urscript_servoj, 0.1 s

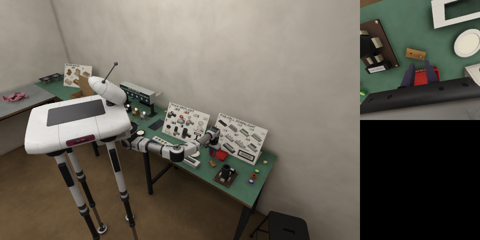R joints 55 93 -94 78 -87 87 -5, 821 -170 97, 0 -1 -100, -47 88 0, 25. Torso joints 670. Base. Camera 99 -1138 1247, 34 75 -57, 91 -42 0
servoj([0.9563, 1.6220, -1.6340, 1.3530, -1.5114, 1.5263, -0.0915])
rq_move(196)
set_torso([0.670])
set_base([0.000, 0.000, 0.0000])

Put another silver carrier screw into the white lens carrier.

servoj([0.9518, 1.6011, -1.6514, 1.3487, -1.5273, 1.5054, -0.0909])
